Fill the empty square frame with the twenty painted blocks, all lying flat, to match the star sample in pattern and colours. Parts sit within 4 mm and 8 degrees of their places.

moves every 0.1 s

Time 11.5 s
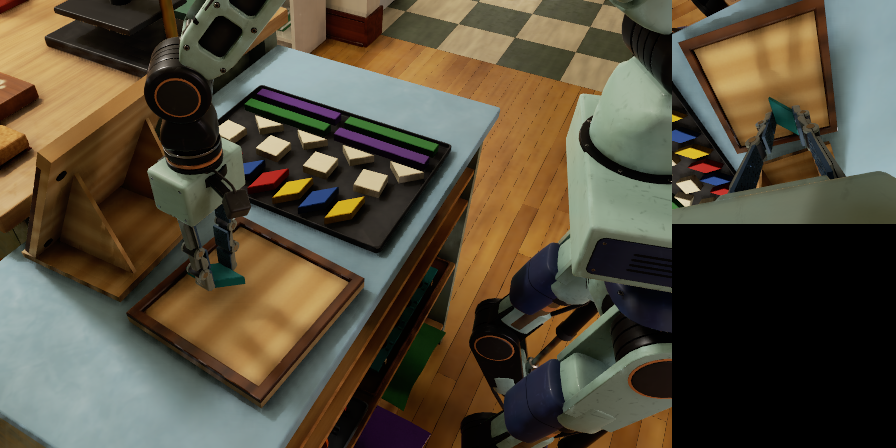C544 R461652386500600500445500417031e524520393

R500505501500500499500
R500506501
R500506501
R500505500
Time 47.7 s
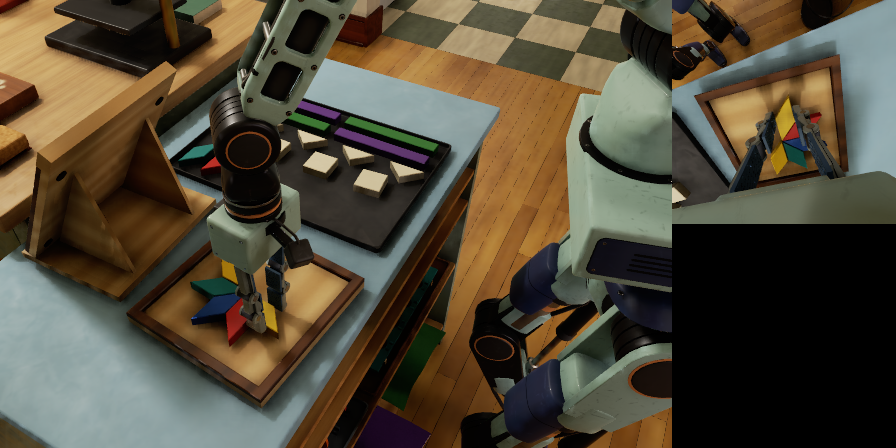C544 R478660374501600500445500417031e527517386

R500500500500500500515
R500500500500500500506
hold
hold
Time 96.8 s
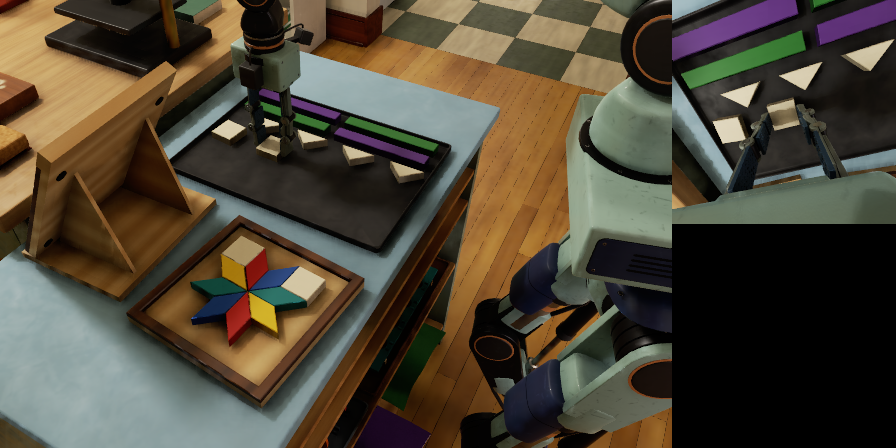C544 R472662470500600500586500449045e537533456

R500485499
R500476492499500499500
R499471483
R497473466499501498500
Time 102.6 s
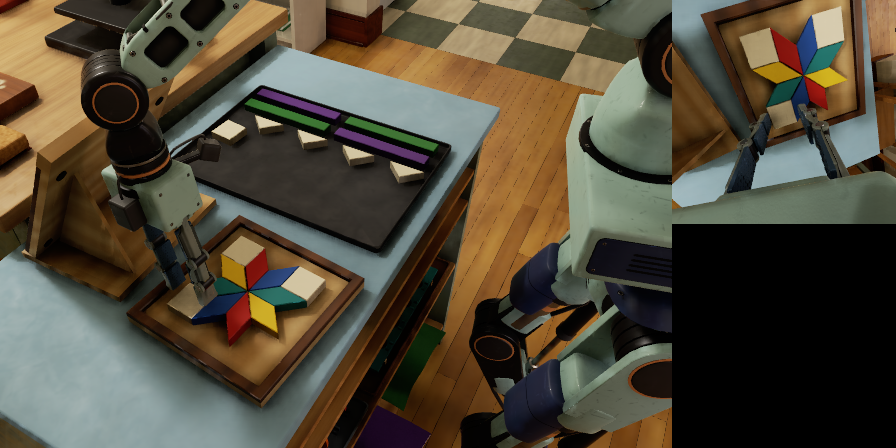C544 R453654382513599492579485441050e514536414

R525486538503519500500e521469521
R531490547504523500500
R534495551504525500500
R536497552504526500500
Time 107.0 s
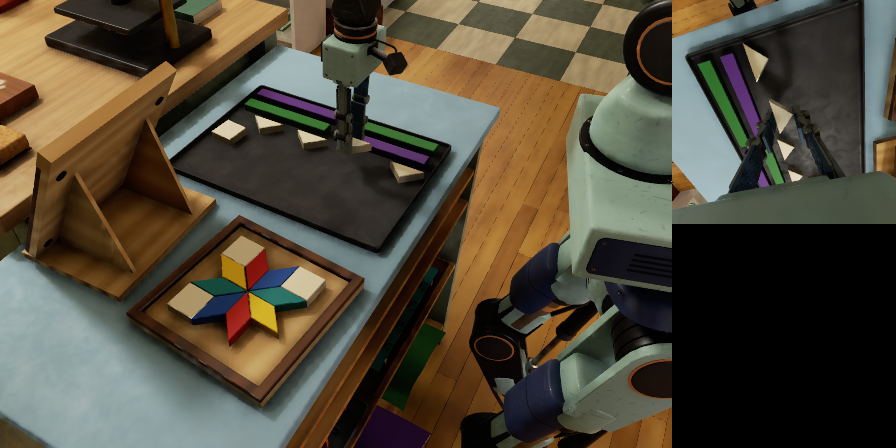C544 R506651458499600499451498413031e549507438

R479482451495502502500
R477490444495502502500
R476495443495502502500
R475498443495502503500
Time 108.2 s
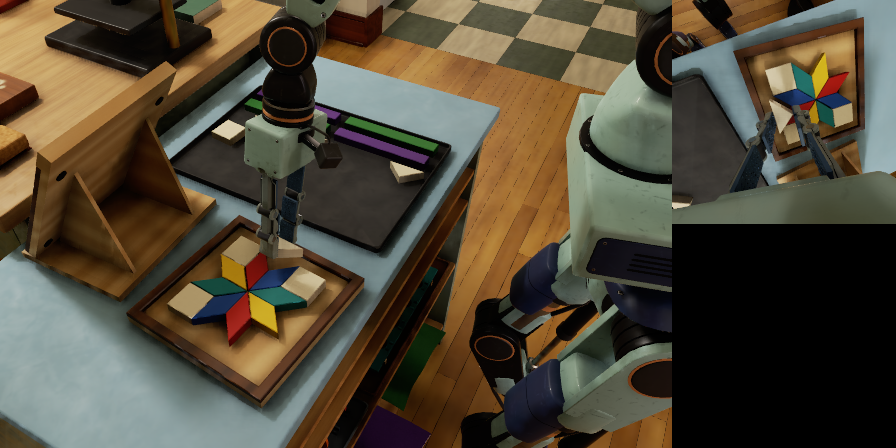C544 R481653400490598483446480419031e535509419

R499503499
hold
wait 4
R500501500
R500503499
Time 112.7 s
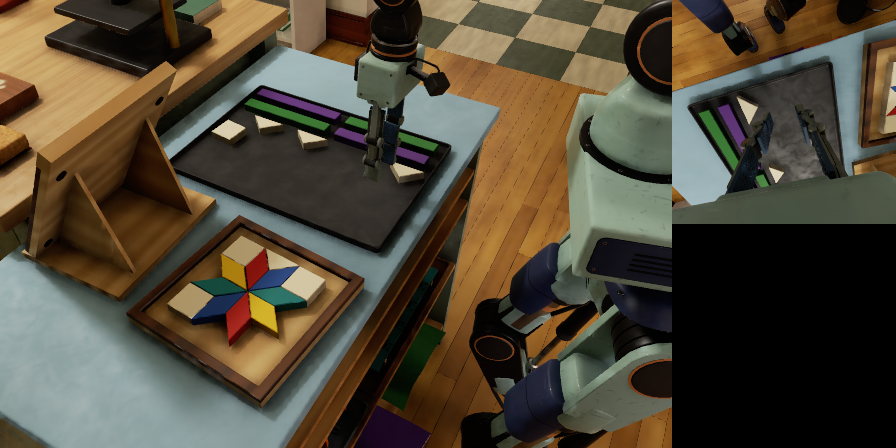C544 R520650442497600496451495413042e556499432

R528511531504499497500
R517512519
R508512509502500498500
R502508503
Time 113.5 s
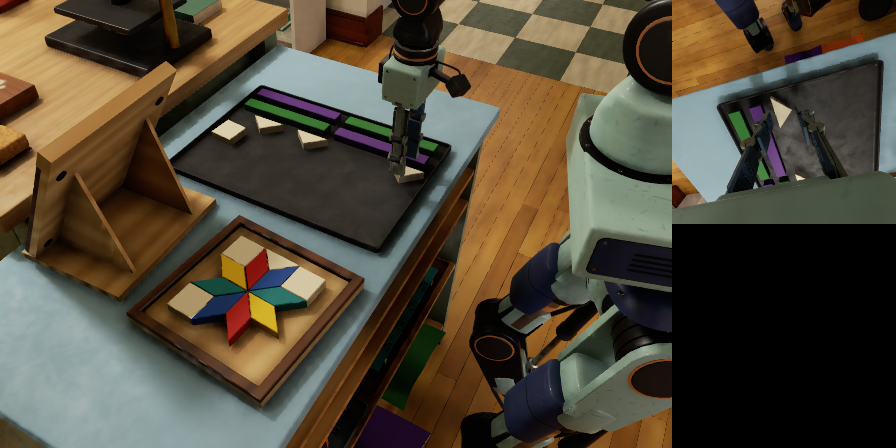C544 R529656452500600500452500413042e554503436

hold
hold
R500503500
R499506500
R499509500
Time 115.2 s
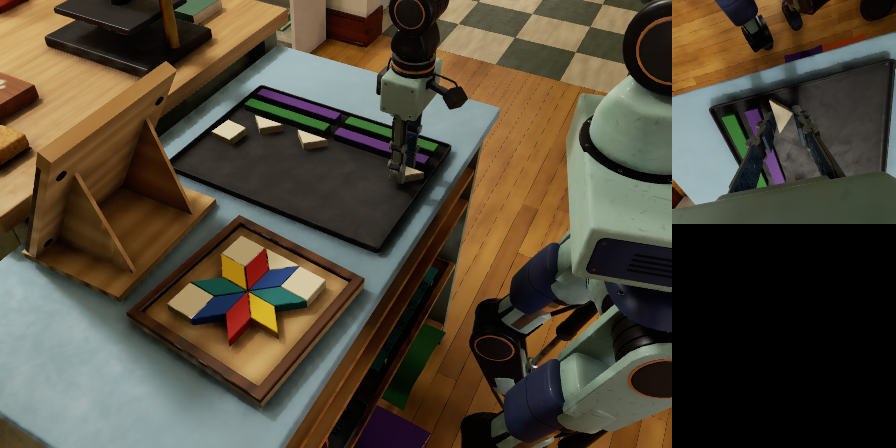C544 R529662452500600500452500412031e550507439

R501494500
R499486499500499500500
R493478494500494500500
R485473488499487498500
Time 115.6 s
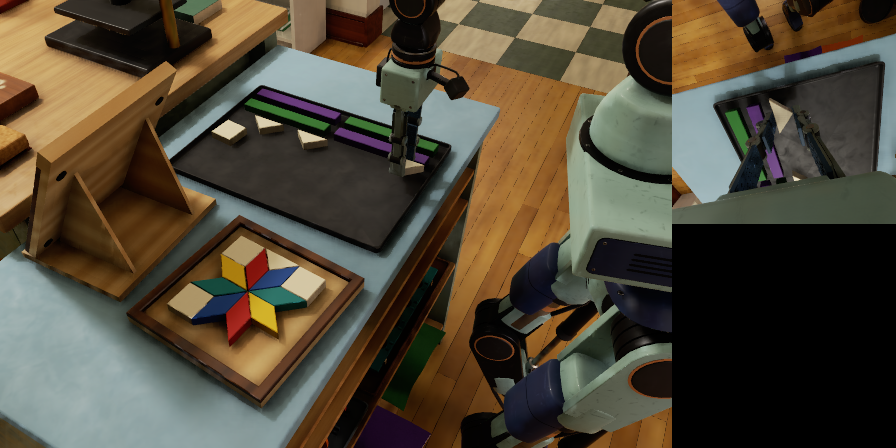C544 R528656451500600500456500410031e554503436

R472475478498481497500
R461481469497477497500
R455488464497474498500
R452494462496474498500e481510498
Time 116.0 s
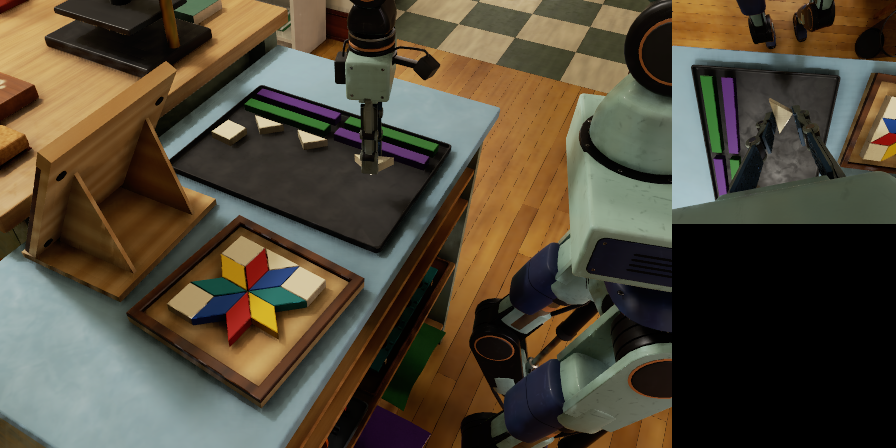C544 R512647439505600497488498401031e552501430

R452498462496474498500e477515502
R452499462496474499500e474518501
R452500461495474499500e472520499
R451500461495474499500e470524498
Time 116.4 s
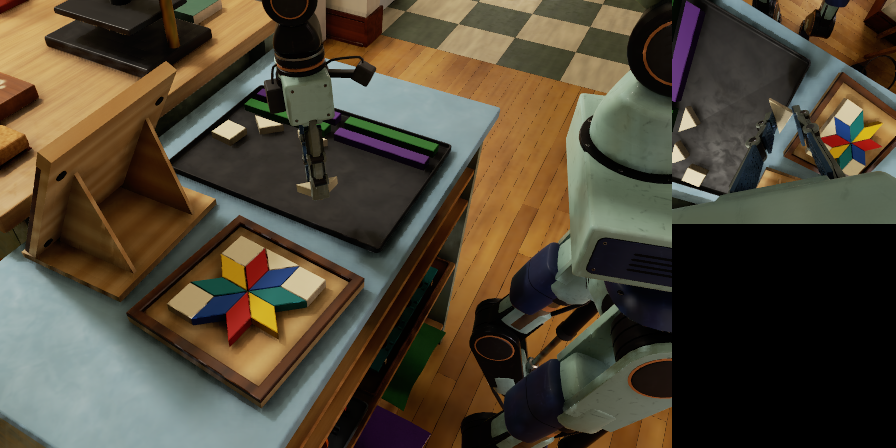C544 R491646422510599494528491404031e540509430

R451501462495474499500
R453501463494475500500
R453502462494475500500
R455504464495476501500
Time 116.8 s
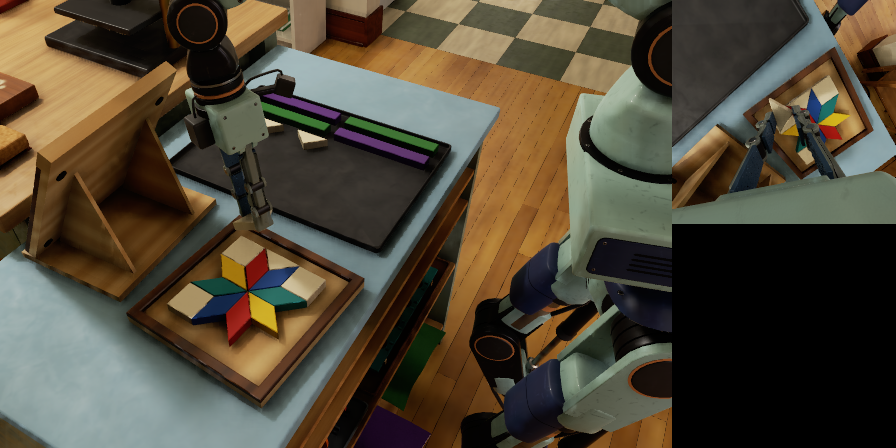C544 R472647407515598491558484420031e526523428

R461507469495479501500
R470510475495483501500
R482511486497489501500
R491510493498494501500
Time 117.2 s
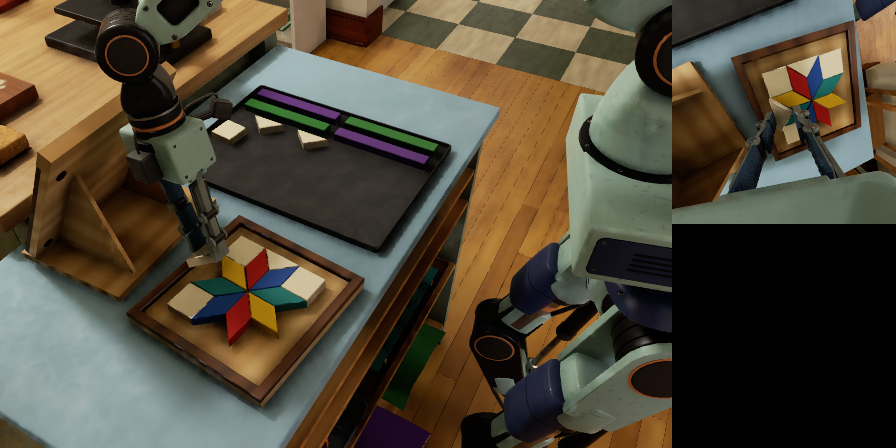C544 R456651395518598489580478444031e516536423

R496506498499497501500
R499503500
R500501500
hold
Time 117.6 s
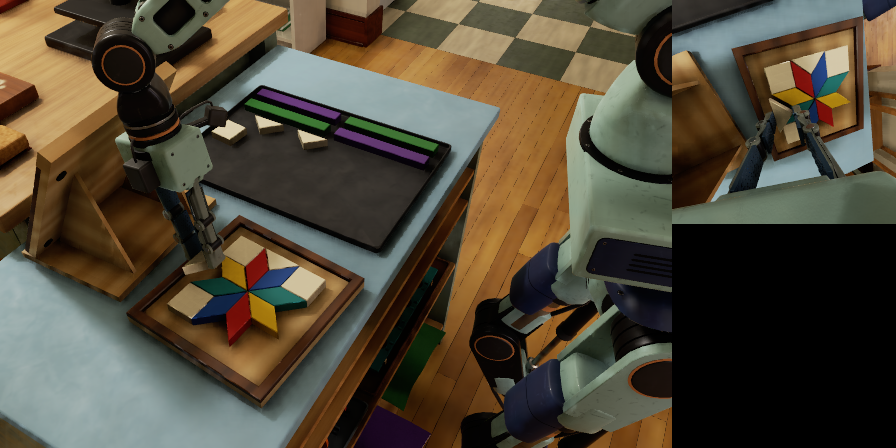C544 R455653394518598488581479446031e515538423

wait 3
R500501500
R501503500
R501505500
R501506500
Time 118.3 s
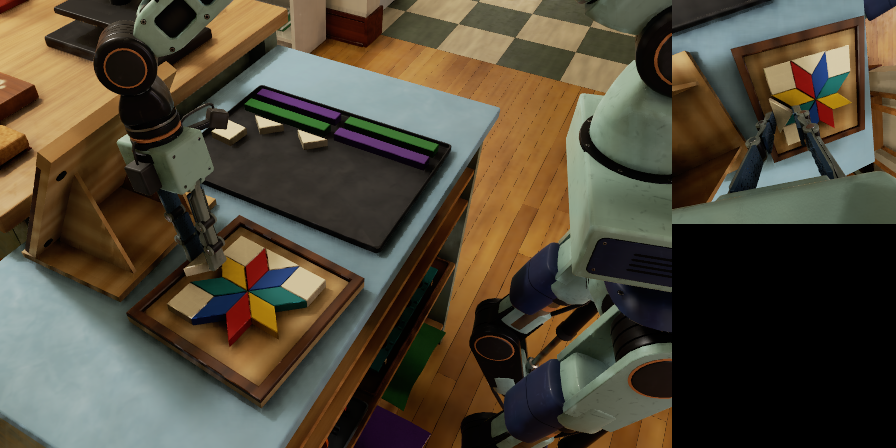C544 R455654394518598488581479446031e515539423

R500506500
R500506500
R500505500
R501505499
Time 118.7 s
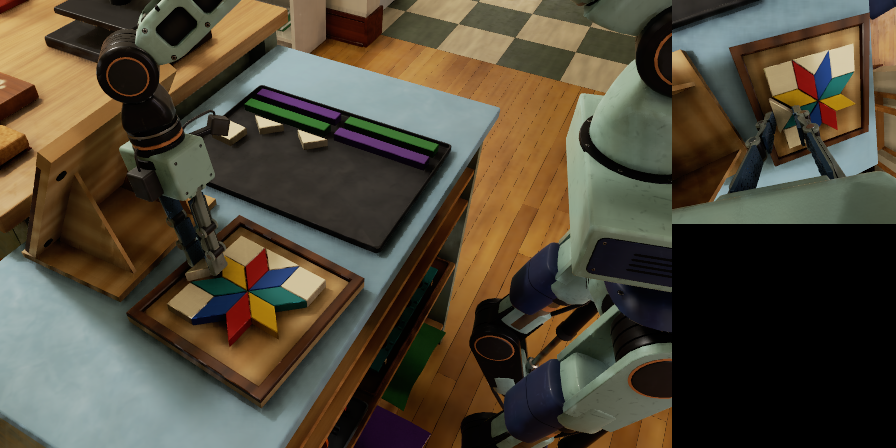C544 R455657394518598488581479446031e514540423

R502505499
R502505499
R501504500
R501502500
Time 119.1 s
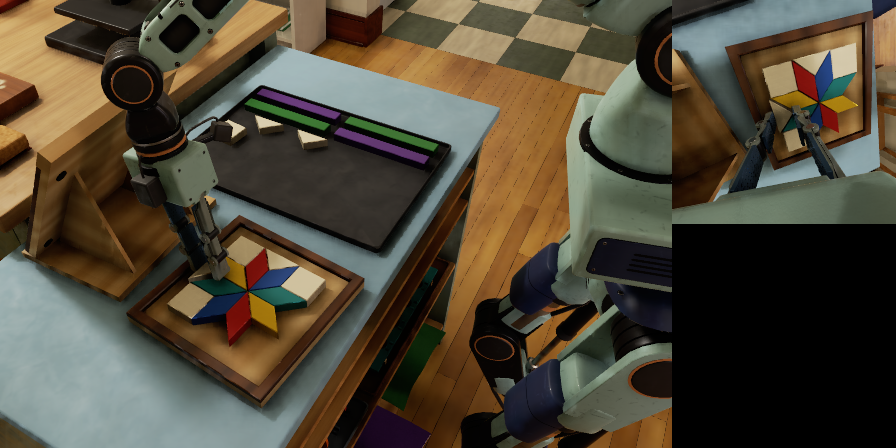C544 R456659394518598488581479446031e514541423

R501501500
hold
R500500500
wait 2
R500500500500501500515
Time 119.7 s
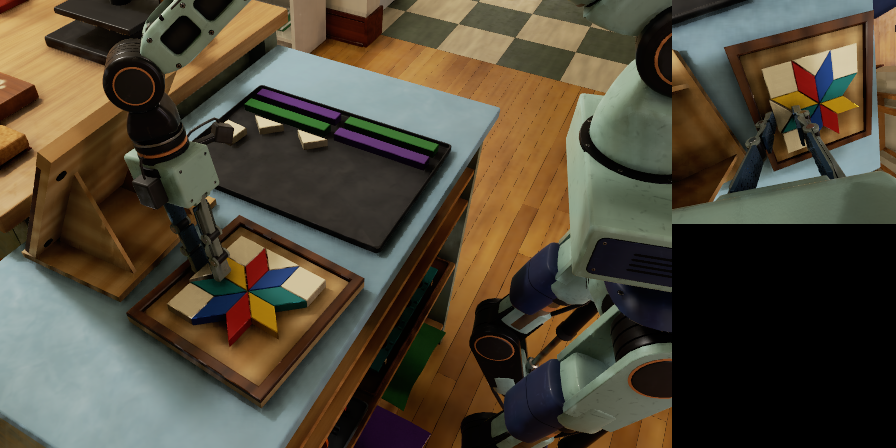C544 R456659394518598488581479446031e514541423

R500500500500501500506
hold
hold
R501500499
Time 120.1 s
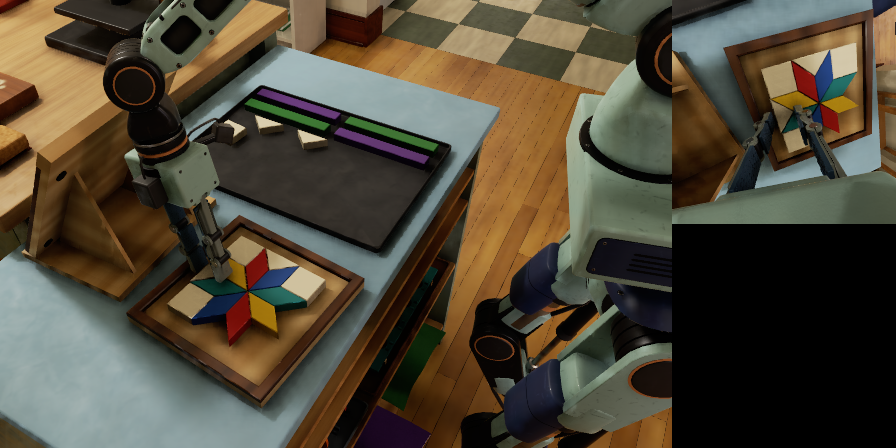C544 R456659394518598488581479445037e514541423

R503500498
R503500498
R502500499
hold
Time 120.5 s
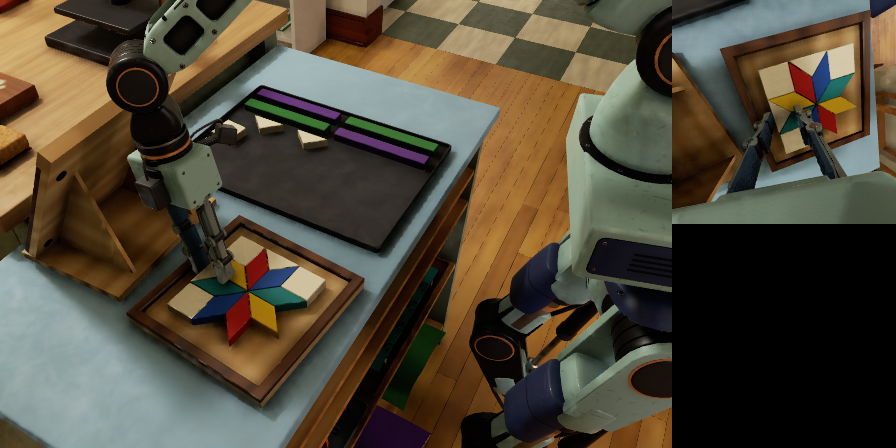C544 R457659393518598488581479445037e514540423

hold
R500494500
R501486502
R506481512501500501500
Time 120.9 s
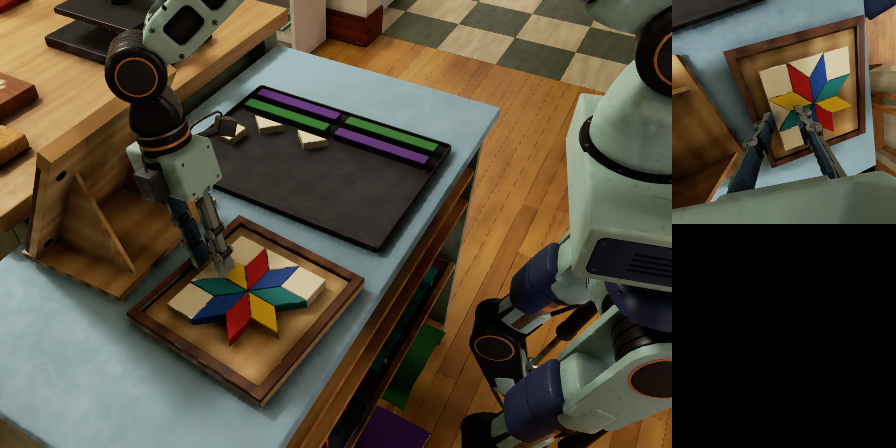C544 R457656393518598488581479445037e515538424

R512480525501500502520
R518484540502500502500
R522490550502500502500
R524496555502500502500
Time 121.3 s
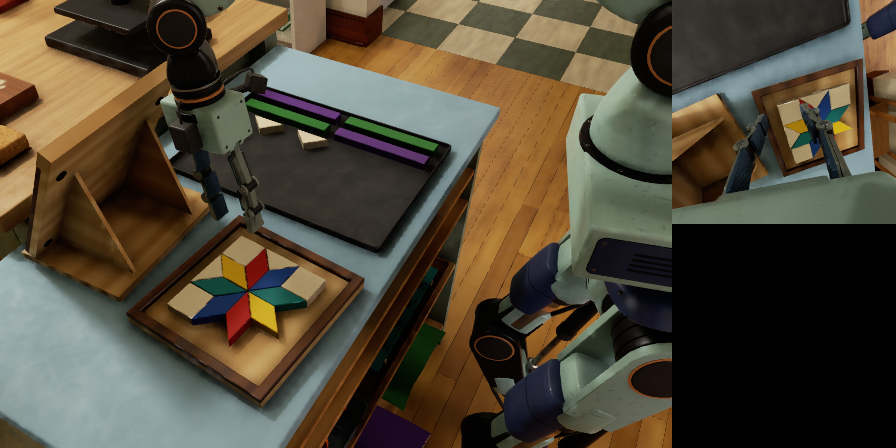C544 R466649412513599491582484445057e524527431

R523499558502500503500e525486528
R517500560502500503500e522492528
R510500562502500502500e517498525
R498500561502500502500e511505522
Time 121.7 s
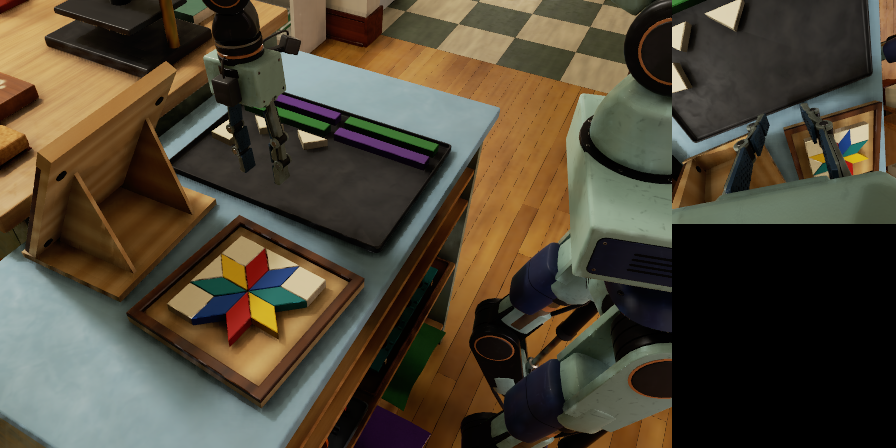C544 R472649439509599494582489444057e534523443

R489500560503501503500e505512521
R479500557503501503500
R472500556503500503500
R468502552503500503500
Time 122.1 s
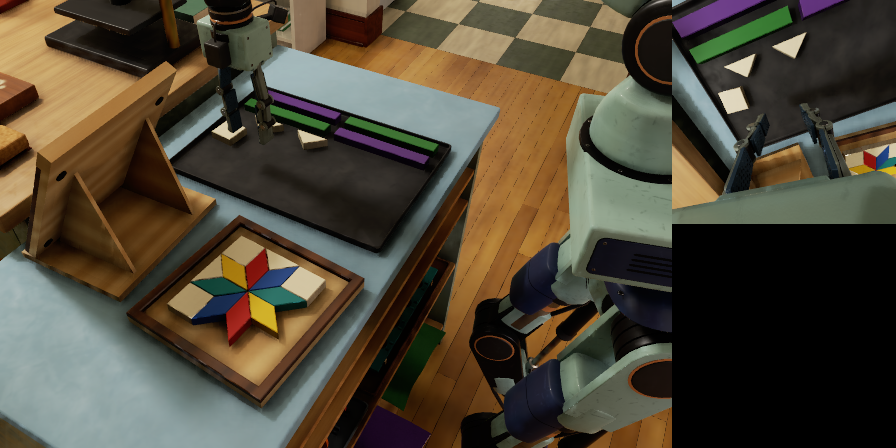C544 R462649464504600497582495443057e534531452

R468504548502500503500
R472509541502500503500
R478513532503500503500
R486514518
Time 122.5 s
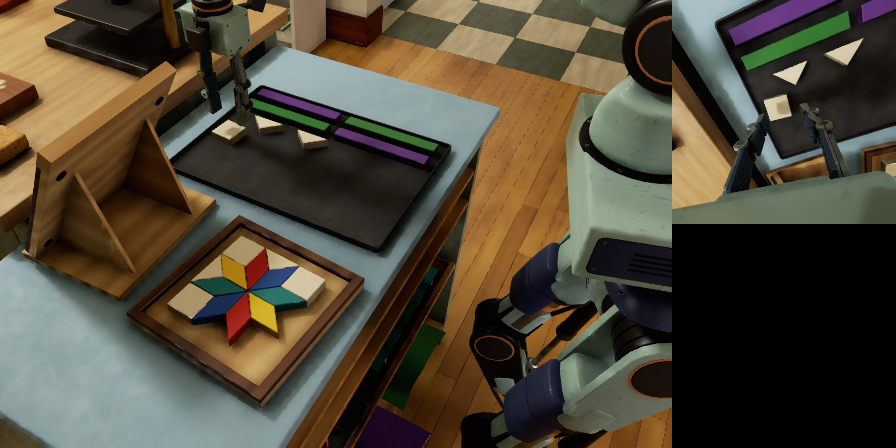C544 R452653481501600499582498443057e528547456

R493512507
R497507502501500502500
R498503500
hold
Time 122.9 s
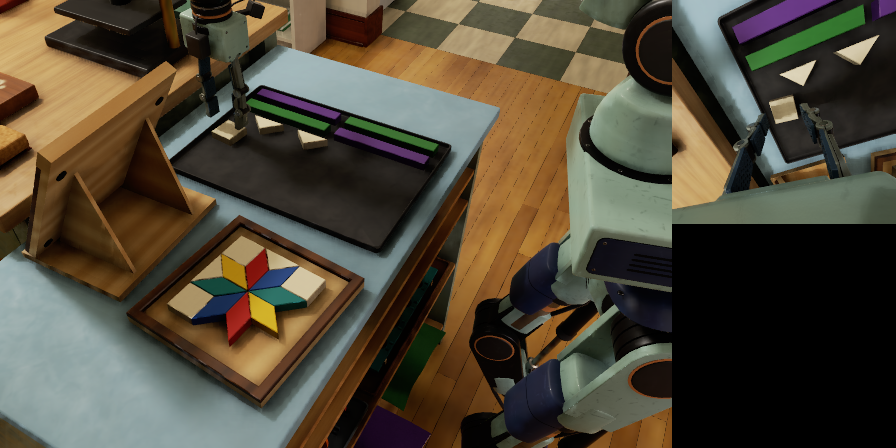C544 R451656482500600500582500443057e527550456

hold
R500500500
hold
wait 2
R500503500
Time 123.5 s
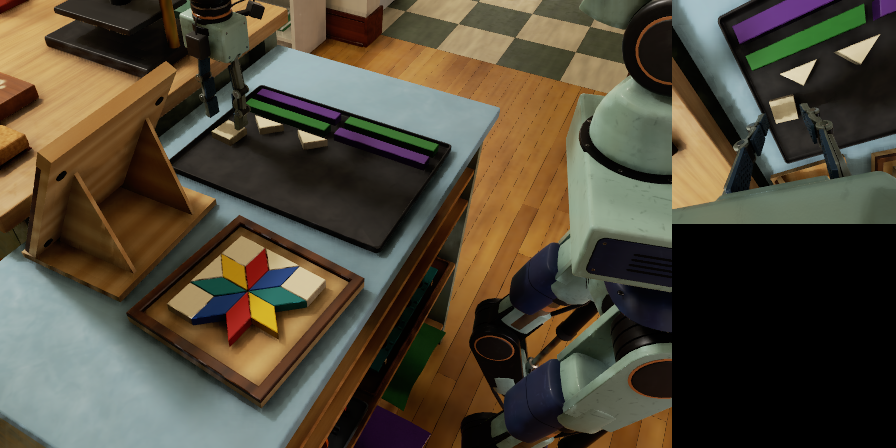C544 R451656482500600500582500443057e527550456

R501507500500501499500
R501511501
R500512501
R500509500
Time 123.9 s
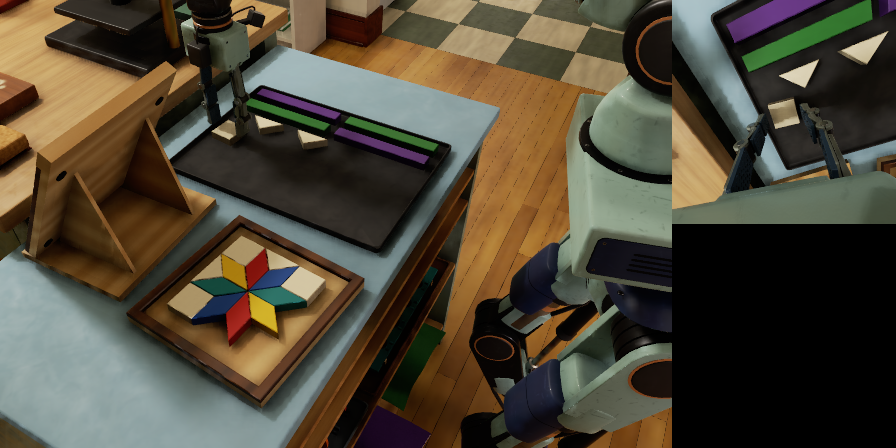C544 R451661482501600500582500443057e526553456

R500507500
hold
R500502500
R500501500500500500483
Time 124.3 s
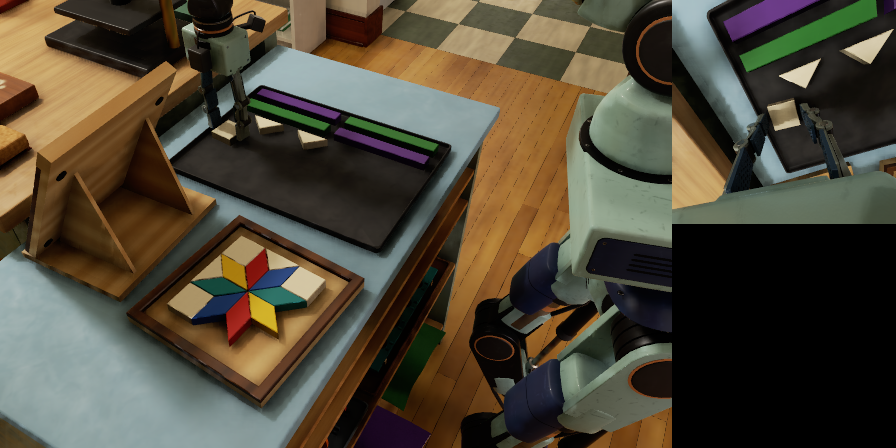C544 R451662482500600500582500443057e526554456

hold
R500500500
hold
hold
hold
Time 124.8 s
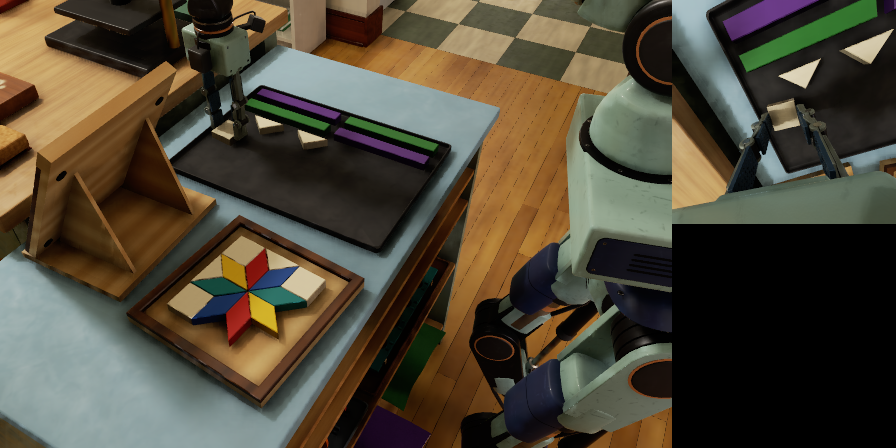C544 R451662482501600500582500443045e526554456

R500493500
R501485499
R505476492
R509471483500500501500
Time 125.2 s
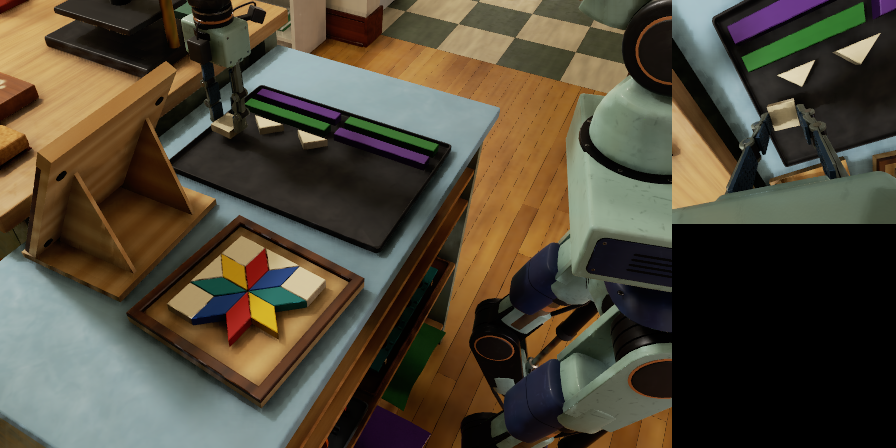C544 R452656481500600500582500443045e528548456

R516473468
R522480454501500501500
R526488446501500501500
R528494443501499501500
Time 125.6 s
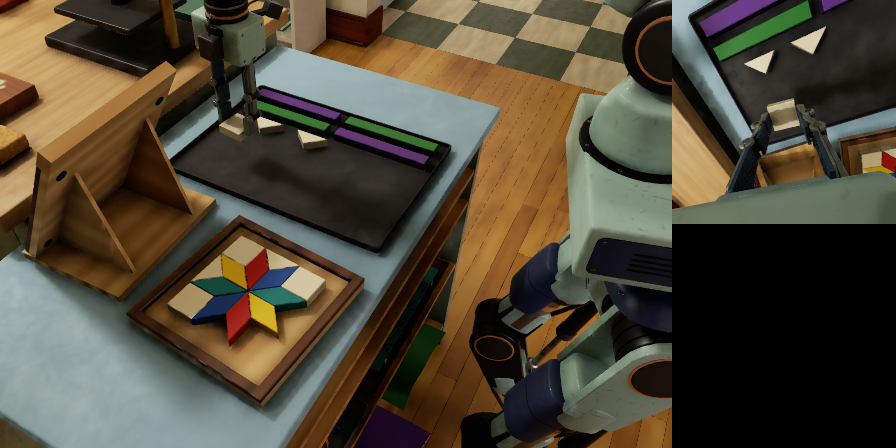C544 R459648465497600502582503443045e535527449

R527499444e510470479
R525500443500500501500e507475477
R521501441500500501500
R519500441500500501500
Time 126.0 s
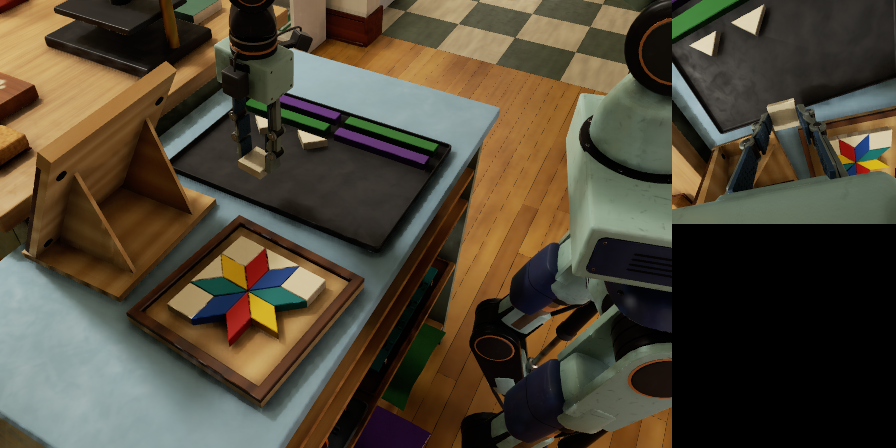C544 R471647437494600504582507443045e538514437

R515500440501500501500
R512500439501499501500
R508501437501499501500
R505500438
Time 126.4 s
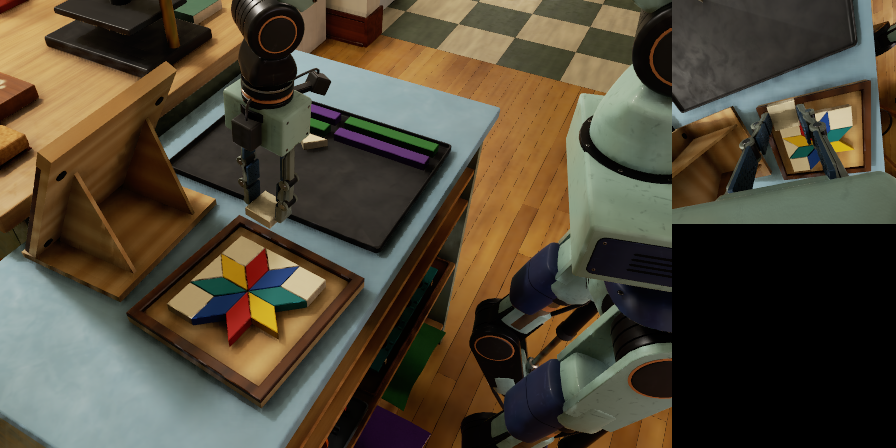C544 R476647413492600506582509444045e536509420

R502500438500500501500
R500501438500500502500
R498502438501499502500
R498503440501499502500
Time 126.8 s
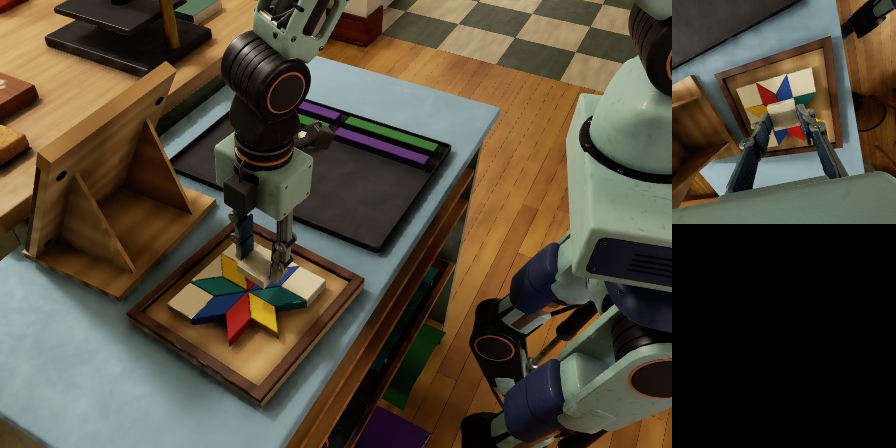C544 R477647382490599507582512445045e533509403

R498507449500500502500
R499509460
R499510476500500501500
R499510489
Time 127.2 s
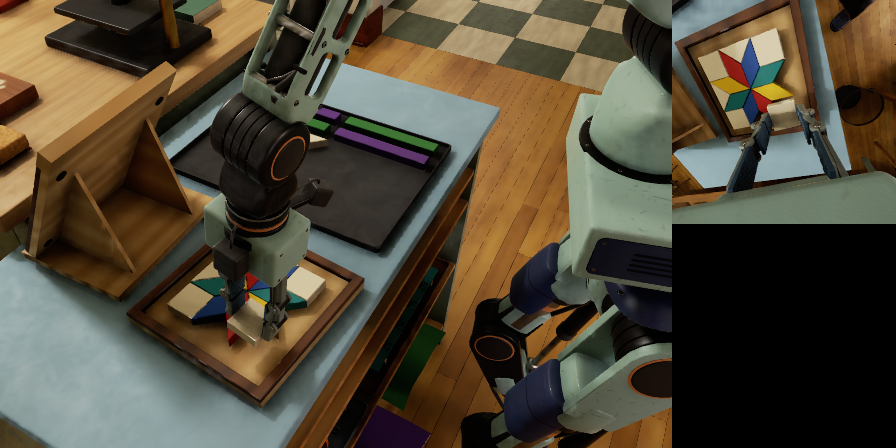C544 R476651364488599509582515445045e530513391

R500508496
hold
hold
R500500500
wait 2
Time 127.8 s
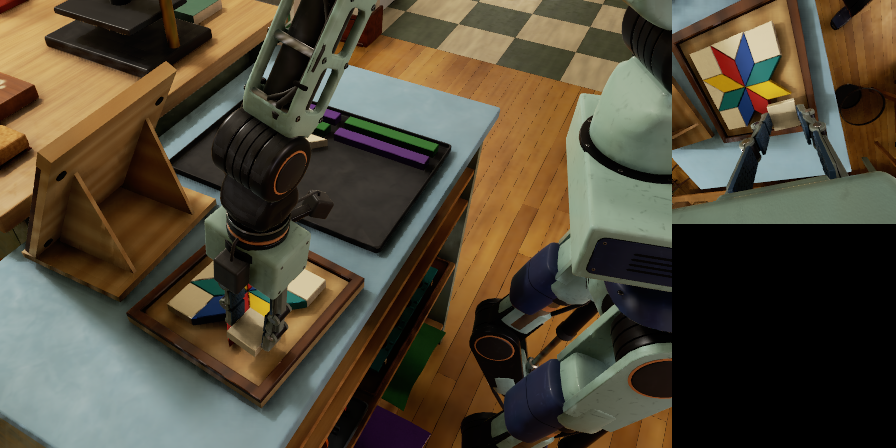C544 R476653363488599508582515445045e529514390

hold
R500501500
R500503501
R500505501500499500500
R500506501
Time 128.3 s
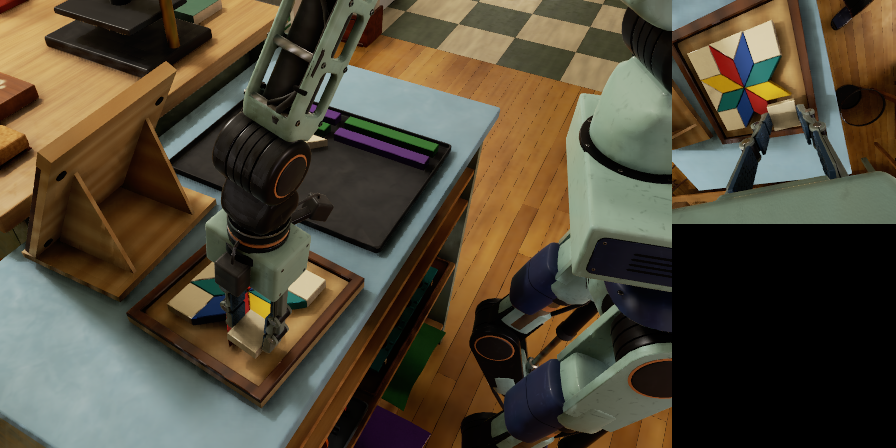C544 R476655363488599508582514445045e528515390

R500506501
R500505500
R500505500
R500505500
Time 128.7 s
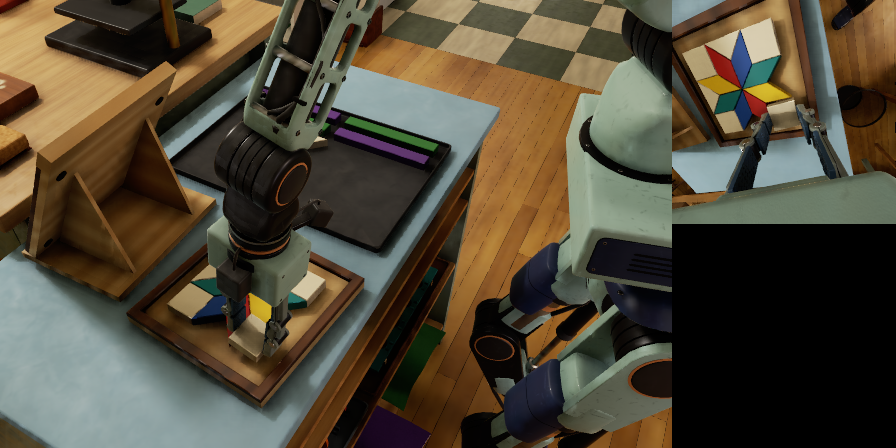C544 R476657364488599508582515445045e527516389

R500505500
R500505501
R499504502
R499503502
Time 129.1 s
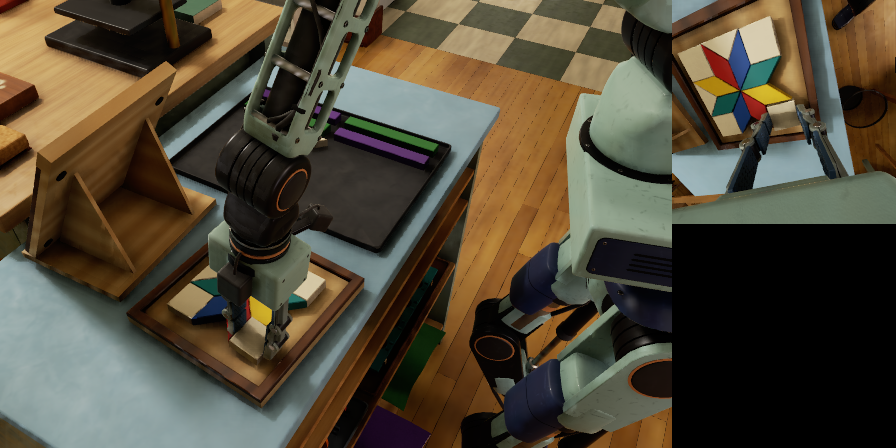C544 R476659364488599508582515445045e526517389

hold
R500501501
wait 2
R500501501501500500514
R500501501501500500505
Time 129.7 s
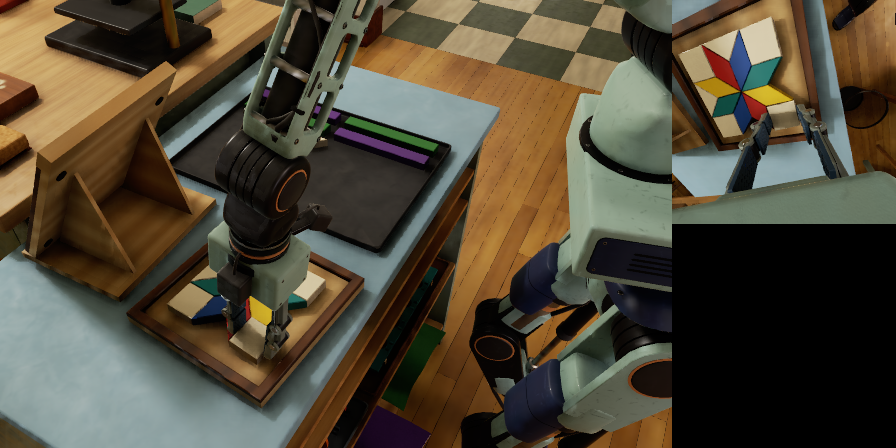C544 R476659364488599508582515445046e526518389

R500500500500500500500
hold
R499500500
R497500501
